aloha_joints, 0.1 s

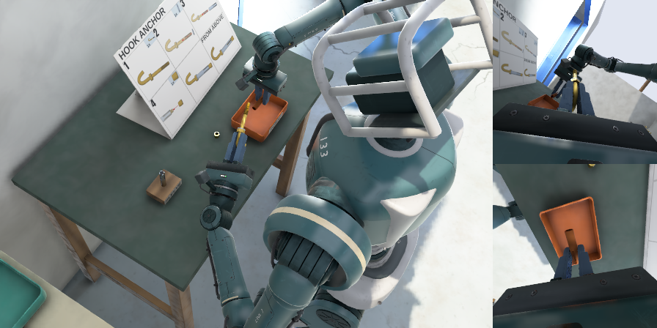R joints 81 56 -103 112 -104 74 -30, 403 -250 892, 0 -4 -100, 100 -3 0, 13. L joints 1 26 -41 107 141 -32 87, 351 -41 988, 29 -91 28, -91 -17 38, 9. Torso joints 455. Base. Camera 7 586 2043, 24 -46 -85, -84 -53 6
[0.017, 0.450, -0.716, 1.873, 2.464, -0.566, 1.510, 0.08, 1.408, 0.975, -1.806, 1.946, -1.820, 1.296, -0.516, 0.12, 0.455, 0.000, 0.000, 0.000]

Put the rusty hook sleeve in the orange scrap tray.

[0.016, 0.449, -0.714, 1.872, 2.465, -0.568, 1.509, 0.00, 1.343, 0.988, -1.813, 1.897, -1.840, 1.212, -0.514, 0.00, 0.455, 0.000, 0.000, 0.000]
